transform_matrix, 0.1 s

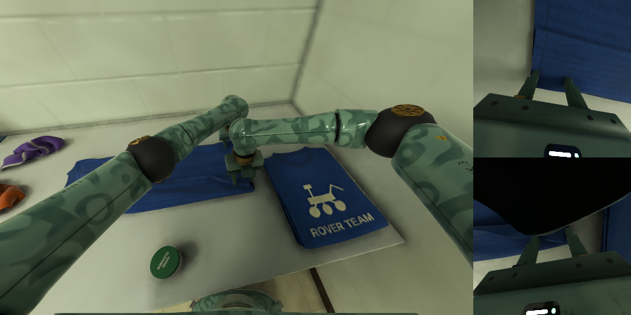R 482 -24 833, 0 -1 -100, 21 -98 1, 51. L 666 19 827, 24 6 -97, -21 98 1, 50. Base. Head 0 49. Camera 174 0 1301, 66 0 -75, 0 -100 0
right matrix: 0.979 0.206 -0.001 0.482 0.206 -0.978 -0.008 -0.024 -0.003 0.007 -1.000 0.833; gripper: 0.051
left matrix: -0.949 -0.208 0.237 0.666 -0.200 0.978 0.056 0.019 -0.243 0.006 -0.970 0.827; gripper: 0.050
base: 0.000 0.000 0.000
head: 0.000 0.849

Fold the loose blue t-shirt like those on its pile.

right matrix: 0.978 0.208 0.001 0.481 0.208 -0.978 -0.007 -0.024 -0.001 0.007 -1.000 0.832
left matrix: -0.947 -0.211 0.242 0.666 -0.204 0.977 0.055 0.019 -0.249 0.003 -0.969 0.827
head: -0.002 0.849
